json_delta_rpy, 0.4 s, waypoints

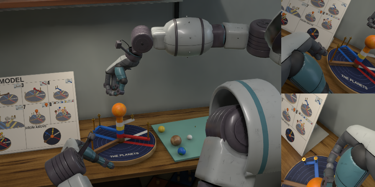R 672 432 198, -37 21 -90, 87 43 -26, 3, tips 24 40 133, 27 73 136, 9 54 84. L 418 533 103, 48 -63 -61, -82 -57 -5, 119, tips 21 14 152, 30 -130 154, 6 -130 155. Base. Camera -573 572 757, 90 -18 -40, -20 -98 -2

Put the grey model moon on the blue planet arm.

{"right": {"position": {"x": -19.0, "y": 80.5, "z": -40.0}, "rotation": {"roll": 0.4, "pitch": -0.5, "yaw": 6.6}, "grip": 0.00, "thumb": {"thumb_x": 0.4, "thumb_y": 3.1, "thumb_z": -1.6}, "index": {"index_x": 0.5, "index_y": -3.5, "index_z": -1.0}, "middle": {"middle_x": 0.0, "middle_y": 0.0, "middle_z": 0.1}}, "left": {"position": {"x": -0.2, "y": 1.1, "z": 0.3}, "rotation": {"roll": 0.0, "pitch": -0.1, "yaw": 0.0}, "thumb": {"thumb_x": -0.1, "thumb_y": -0.2, "thumb_z": 0.1}, "index": {"index_x": 0.0, "index_y": 0.1, "index_z": 0.0}, "middle": {"middle_x": 0.1, "middle_y": -0.2, "middle_z": 0.0}}, "base": {"forward": 0.0, "left": -0.3, "turn_left": 0.0}}
